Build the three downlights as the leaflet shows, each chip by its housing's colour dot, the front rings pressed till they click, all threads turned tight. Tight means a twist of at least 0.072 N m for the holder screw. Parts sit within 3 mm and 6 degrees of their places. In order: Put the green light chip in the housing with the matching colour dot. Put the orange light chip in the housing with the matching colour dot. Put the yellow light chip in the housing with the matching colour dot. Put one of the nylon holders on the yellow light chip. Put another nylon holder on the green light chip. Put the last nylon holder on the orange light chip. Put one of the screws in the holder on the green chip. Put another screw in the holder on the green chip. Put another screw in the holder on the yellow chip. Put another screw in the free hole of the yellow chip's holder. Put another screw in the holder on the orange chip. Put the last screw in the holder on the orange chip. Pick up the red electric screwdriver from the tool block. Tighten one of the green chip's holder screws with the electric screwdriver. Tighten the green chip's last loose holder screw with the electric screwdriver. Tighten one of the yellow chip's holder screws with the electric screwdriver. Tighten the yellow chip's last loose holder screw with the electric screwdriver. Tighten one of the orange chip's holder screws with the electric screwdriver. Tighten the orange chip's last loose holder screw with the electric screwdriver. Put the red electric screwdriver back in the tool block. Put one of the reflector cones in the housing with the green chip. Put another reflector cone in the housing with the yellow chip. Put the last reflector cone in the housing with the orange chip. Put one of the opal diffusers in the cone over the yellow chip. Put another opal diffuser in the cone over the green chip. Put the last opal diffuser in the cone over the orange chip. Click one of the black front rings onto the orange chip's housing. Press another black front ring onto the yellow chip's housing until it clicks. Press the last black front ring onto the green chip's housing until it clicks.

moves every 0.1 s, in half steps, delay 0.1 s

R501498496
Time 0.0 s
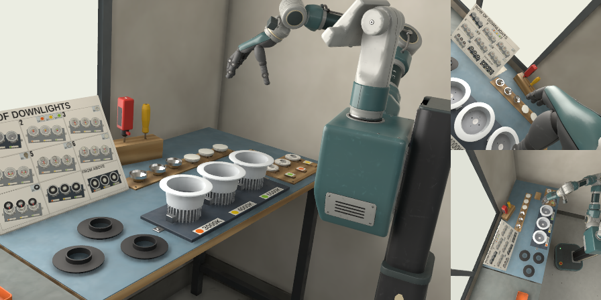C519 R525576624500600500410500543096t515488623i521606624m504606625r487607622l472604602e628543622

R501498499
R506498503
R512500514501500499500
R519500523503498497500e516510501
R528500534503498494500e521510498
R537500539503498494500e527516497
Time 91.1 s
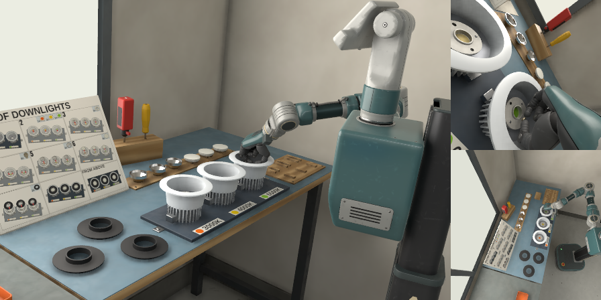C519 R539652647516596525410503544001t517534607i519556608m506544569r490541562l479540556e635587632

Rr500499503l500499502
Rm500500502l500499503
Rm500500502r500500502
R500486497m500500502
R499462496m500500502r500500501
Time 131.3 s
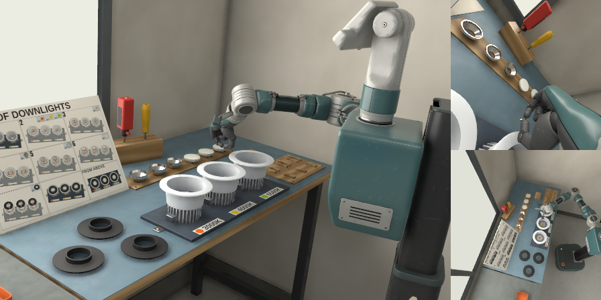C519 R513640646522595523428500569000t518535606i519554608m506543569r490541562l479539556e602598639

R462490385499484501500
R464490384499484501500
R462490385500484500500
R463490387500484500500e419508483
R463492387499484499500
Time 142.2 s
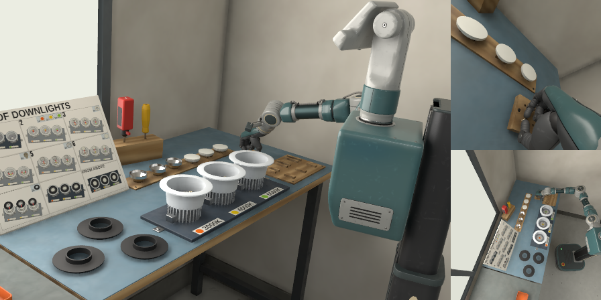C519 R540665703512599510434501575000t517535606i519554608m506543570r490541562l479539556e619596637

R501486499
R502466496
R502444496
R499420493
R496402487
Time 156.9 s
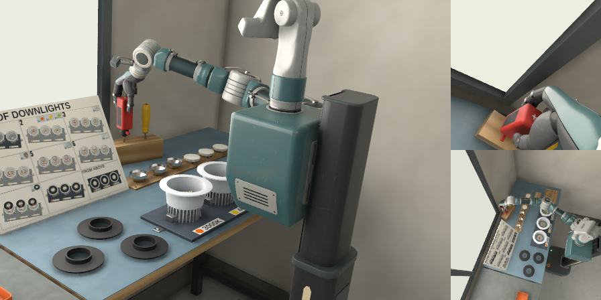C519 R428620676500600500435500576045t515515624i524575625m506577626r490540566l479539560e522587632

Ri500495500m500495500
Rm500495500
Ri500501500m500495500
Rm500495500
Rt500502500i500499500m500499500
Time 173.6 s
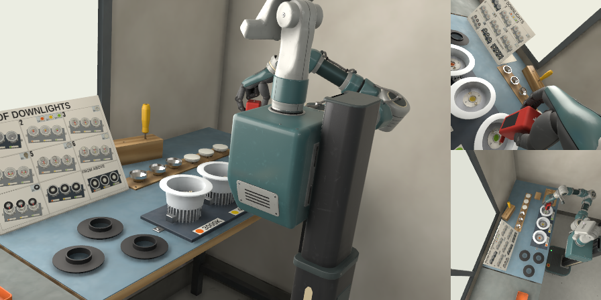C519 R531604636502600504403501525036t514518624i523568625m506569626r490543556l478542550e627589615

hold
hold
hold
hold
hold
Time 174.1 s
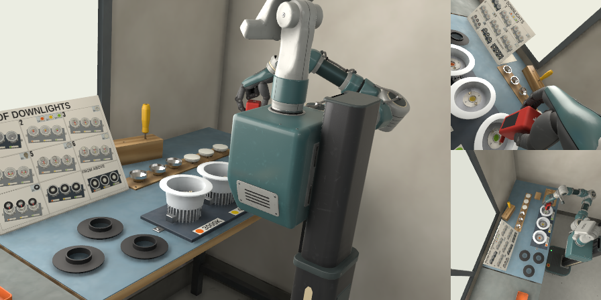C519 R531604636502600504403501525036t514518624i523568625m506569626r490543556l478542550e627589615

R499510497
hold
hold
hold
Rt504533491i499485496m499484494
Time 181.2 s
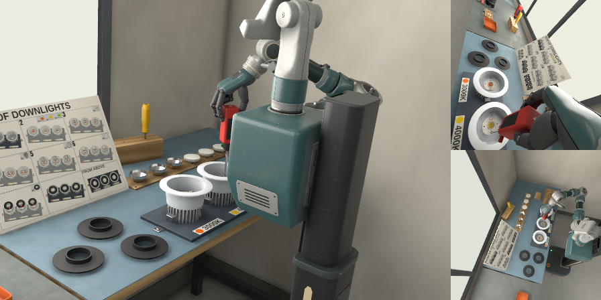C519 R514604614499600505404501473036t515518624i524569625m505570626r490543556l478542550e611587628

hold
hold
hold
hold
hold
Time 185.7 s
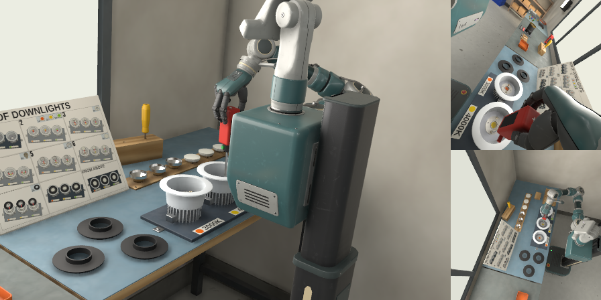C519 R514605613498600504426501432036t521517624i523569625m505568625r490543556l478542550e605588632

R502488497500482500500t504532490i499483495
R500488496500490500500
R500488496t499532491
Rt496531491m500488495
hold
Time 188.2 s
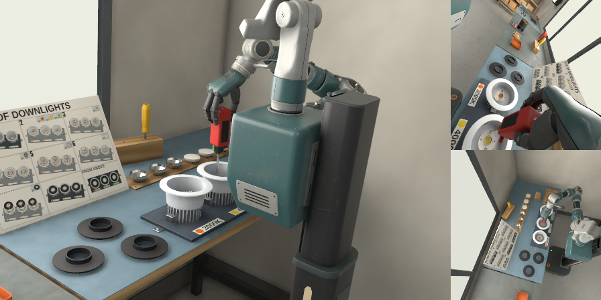C519 R508603605496600505419499442036t514518624i523568625m505570626r490543556l478542550e601587634

R500508496
R502512497
hold
Rt504533491i499486496m500484494
hold
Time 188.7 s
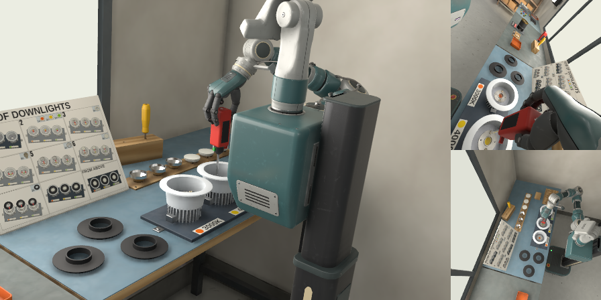C519 R508604604495600505419499442036t512517624i523567625m505569625r490543556l478542550e602587633

R499510497
hold
hold
hold
hold
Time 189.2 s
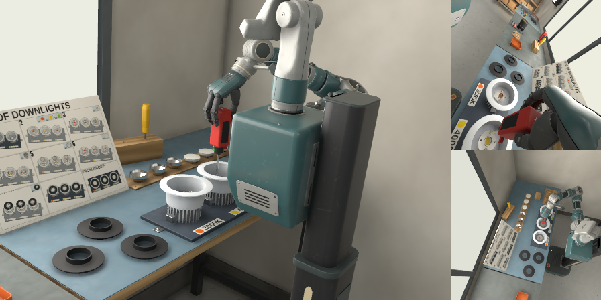C519 R508604604495600505419499442036t513517624i524567625m506569625r490543556l478542550e602587634

R499510497
Rt506533491i498486496
hold
R501510498
hold
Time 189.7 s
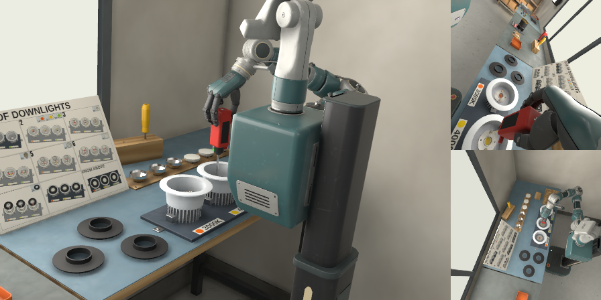C519 R508604604495600505419499442036t514517624i524567625m506569625r490543556l478542550e602587634

hold
hold
R499510497
hold
hold
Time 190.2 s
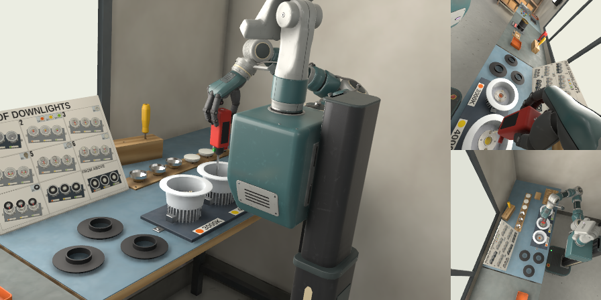C519 R508604604495600505419499442036t514517624i524567625m506569625r490543556l478542550e602587634

hold
hold
hold
R500510496
hold
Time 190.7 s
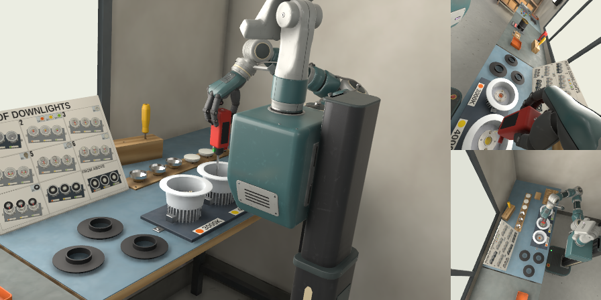C519 R508605604495600505419499442036t514517624i524567625m506569625r490543556l478542550e602587634

R501510498
hold
hold
hold
hold
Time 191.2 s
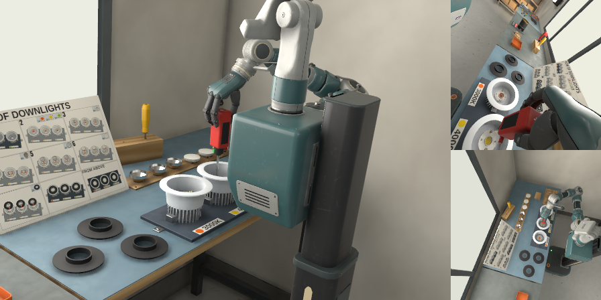C519 R508605604495600505419499441036t513517624i524567625m506569625r490543556l478542550e602587633

R499510497t507533491
hold
Rt511534491
hold
Rt519535490i498491497m498483494
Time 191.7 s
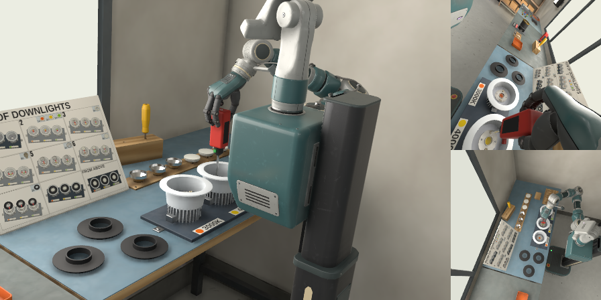C519 R508605604495600505420499440035t504516623i524563624m507570625r490543556l478542550e602587633

Rt522536490
hold
Rt524536490
hold
R499508497501502498500t525536489
R501506498501494498500
R501502498501482498500
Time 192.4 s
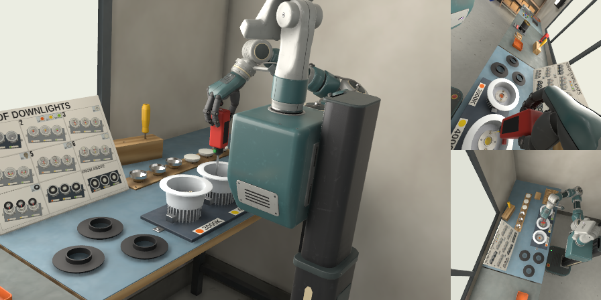C519 R508605604495600505421499439035t505516623i524564624m507570625r490543556l478542550e601587634

R502500497500474500500
R502498497498470499500t522536489i497488497m498482494
R503496495500468500500
R501496494500468500500
R503494495500468500500
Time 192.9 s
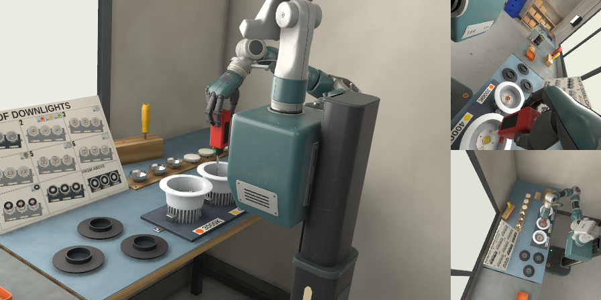C519 R508605604494600504438499421036t515517624i523567625m505570626r490543556l478542550e597587636

R503494495500470500500t513535489i499485495m500485494
R502494497500472500500
R502492497500476500500t507533490i499483495
R502490497500482500500t503532490
R502488497500490500500
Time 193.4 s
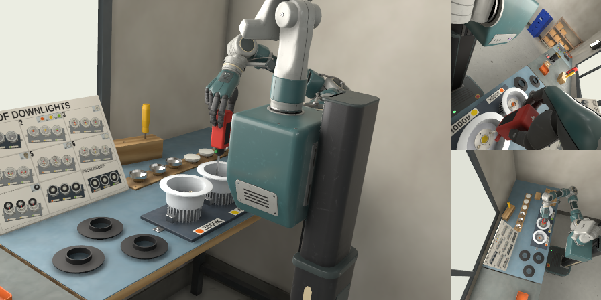C519 R509604604494600502464499407035t526519624i522570626m504567625r490543556l478542550e590588638

Rt498531491m501488495
hold
Rt494531491i499481494
Rt493531491
hold
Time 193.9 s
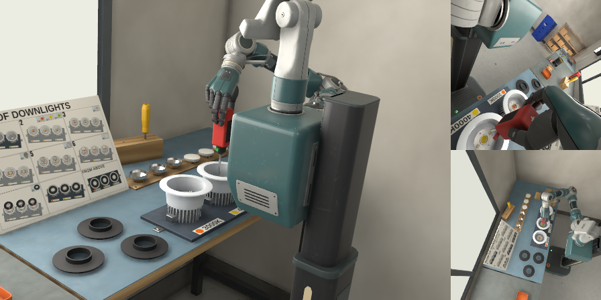C519 R509603604493600501466499406034t527519624i522570626m505567625r490543556l478542550e590588638

Rt493531491i499482495
hold
R500498496t494532490m500486494
hold
hold
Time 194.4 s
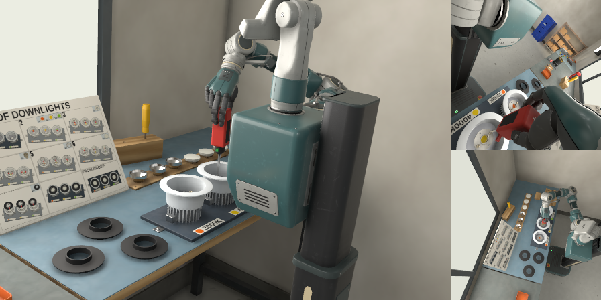C519 R509603604494600501466499406036t520519624i523569626m505569626r490543556l478542550e589588638

R502480497
R500460493t499531491i499483495
R487446478502508501500
R473450460502518501500e473476507
R461464444500528500500
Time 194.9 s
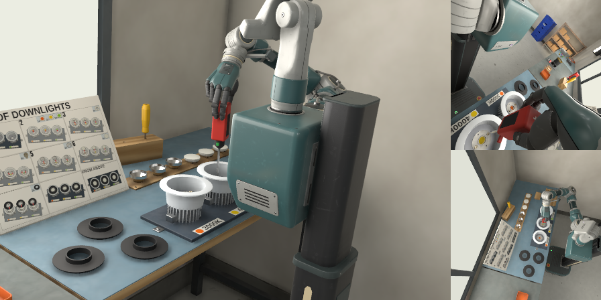C519 R507596602493600502463499407036t516518624i524569625m506570626r490543556l478542550e585585640

R455480435500534500500
R451492431499536502500
R451496431501534503500
R457508436501532503500
R463524445501528503500
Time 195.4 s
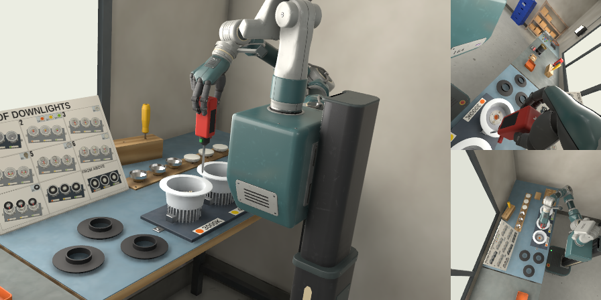C519 R496593586494600504438499421036t515518624i524569625m506570626r490543556l478542550e573580641

R477538465499518502500
R490542482500508500500e506508501
R499528495
hold
hold
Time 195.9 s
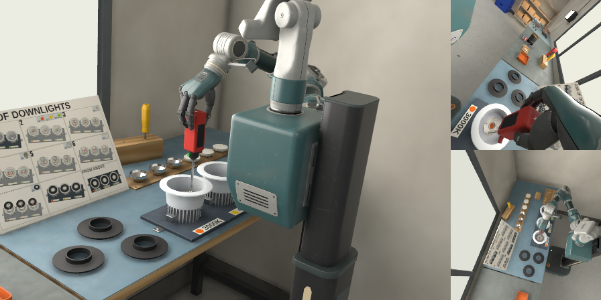C519 R491601581494600505430499429036t515518624i524569625m506570626r490543556l478542550e572580642

R498506496
R497512498
R497514498500500500500
R499508497
R500508496
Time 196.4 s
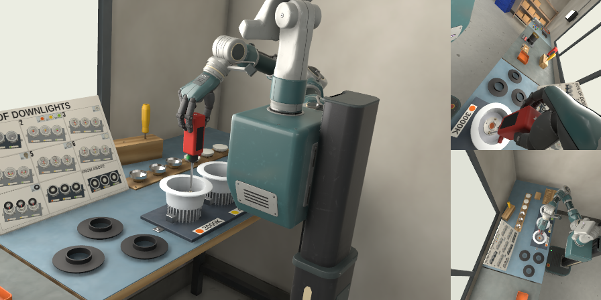C519 R491603581494600505430499429036t515518624i524569625m506570626r490543556l478542550e572581642

R500510496
R501514498
R501516498
hold
hold
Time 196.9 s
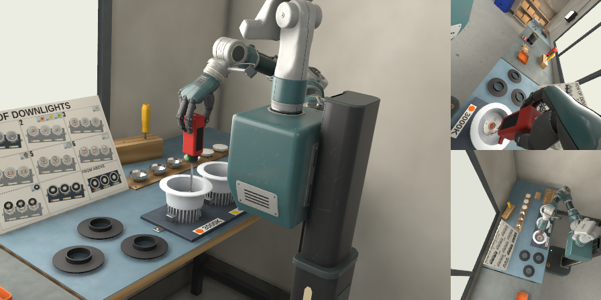C519 R491604581493600505430499429036t513518624i524568625m506570626r490543556l478542550e572582642

hold
R501516498t505532491i498485496m499483494
hold
hold
hold
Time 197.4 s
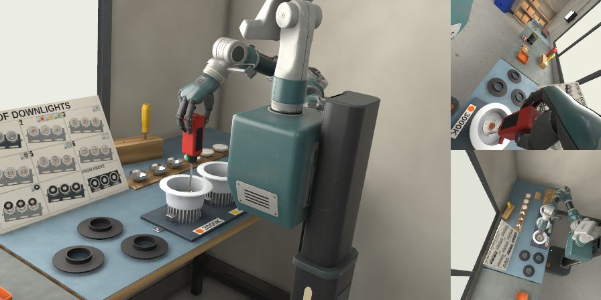C519 R491604581493600505430498429036t513518624i523568625m505570626r490543556l478542550e572582642

hold
R502516497
hold
hold
hold
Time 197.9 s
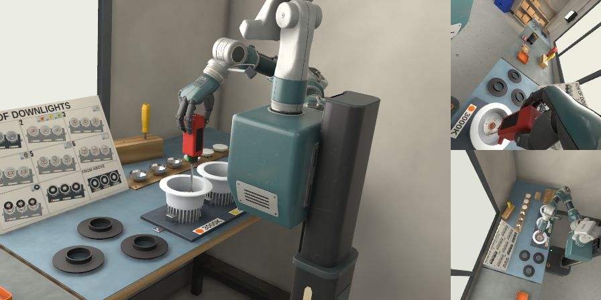C519 R491604580493600505430499429036t513518624i523568625m505570626r490543556l478542550e572582642

hold
hold
hold
R501514498
hold
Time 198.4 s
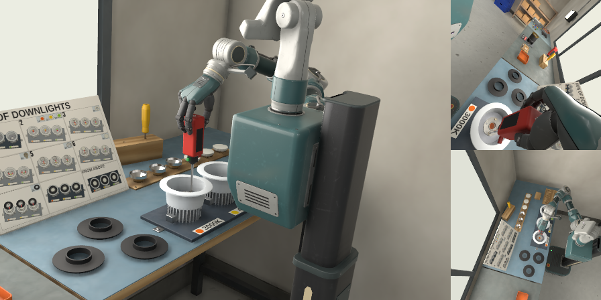C519 R491604580493600505430499429036t513518624i523568625m505570626r490543556l478542550e572582642

hold
R502514497
hold
hold
hold
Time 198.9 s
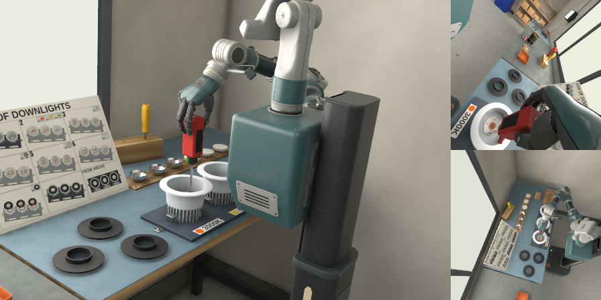C519 R491605580493600505430499429036t513518624i523568625m505570626r490543556l478542550e572582642

R501510498
hold
hold
hold
R502510497
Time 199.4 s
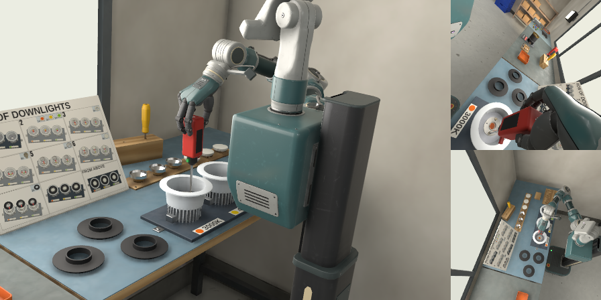C519 R491605581493600505430499428036t511518624i523567625m505570626r490543556l478542550e572582642

hold
Rt511534491i499489496
R502510497t515535491i499492497m500484494
Rt519535491
Rt521536491
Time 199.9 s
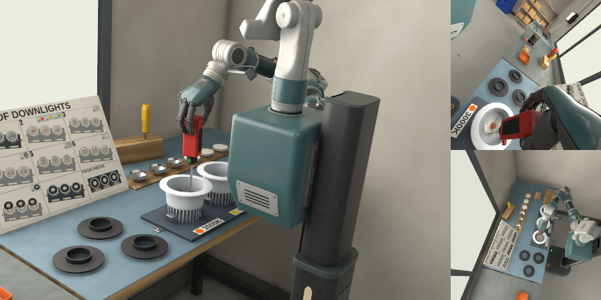C519 R491605580493600504431498427035t502516623i523562624m507569625r490543556l478542550e572583642

hold
R502508497501500498500t522536491m497484494
R502506497501490498500
R502504497501480498500t523536490i498492498m497483494
R502500497501472498500
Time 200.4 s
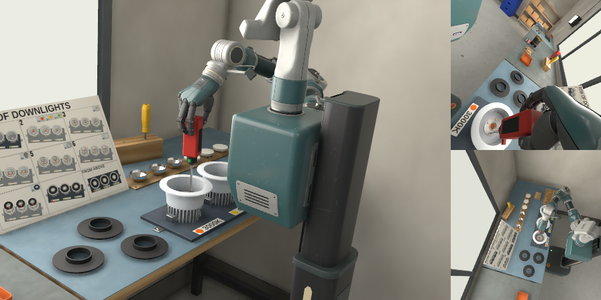C519 R491605581493600504438499422036t506516624i524564624m507570625r490543556l478542550e571583642

R502498497500468500500t522536490
R505498496500466500500
R505498496500466500500i498488497m499484494
R503496495500468500500t513535490i498486496
R502496497500470500500e481504500
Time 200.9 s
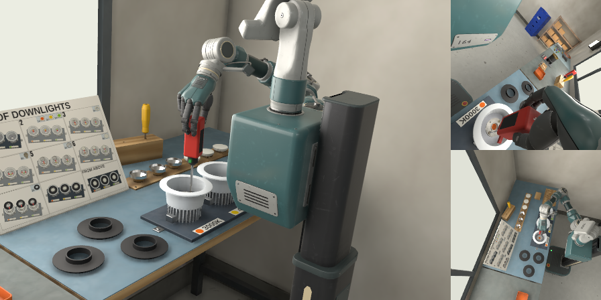C519 R491605581492600502462499408036t518517624i523568625m506569625r490543556l478542550e567585642

R502496497500472500500t506534490i498484495
R502494497500476500500
R502490497500482500500t500533490m500486494
R502490497500490500500
R500492496500496500500t497533491m500488495
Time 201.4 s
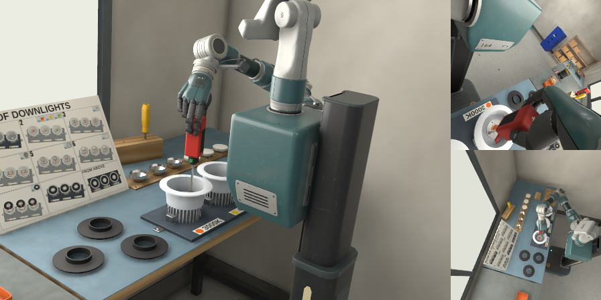C519 R492604580492600500483499401035t523518624i522569626m505567625r490543556l478542550e561586642

Rt496533490
hold
Rt496533491i499483495m500487495
R501496498
R500486496500504500500t497532490
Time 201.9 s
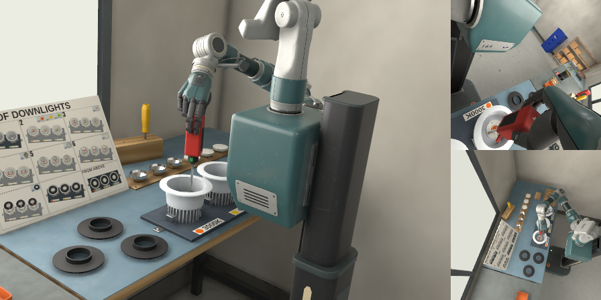C519 R492604580492600500484499401036t519518625i523569626m505569626r490543556l478542550e560586642

R498476492500508500500
R492478486499518502500e507484500
R490488482499530502500t499532491i499484495m500484494e514486499
R489496479500536500500e516488500
R487496478502538501500e510486499
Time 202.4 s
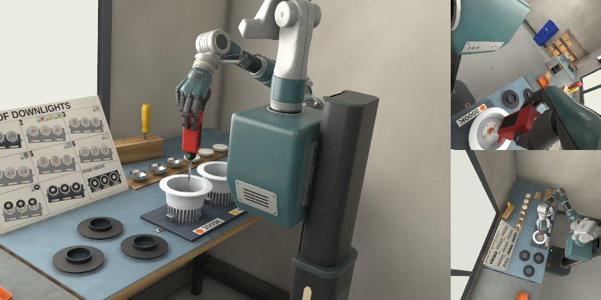C519 R490600578492600501469498405036t515518624i523568625m505570626r490543556l478542550e561583642

R486496477501538503500e510486499
R486498477501538503500e510484499
R487498478499536502500
R486498480499534502500
R490500482499530502500
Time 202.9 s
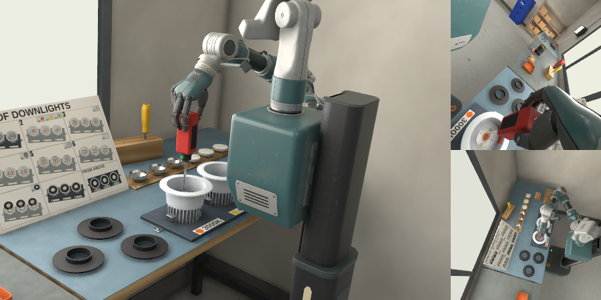C519 R487600574492600503440498420036t514518624i524568625m506570626r490543556l478542550e562579642

R492504486500522500500
R496504491500512500500
R499500495
hold
hold
R498504499
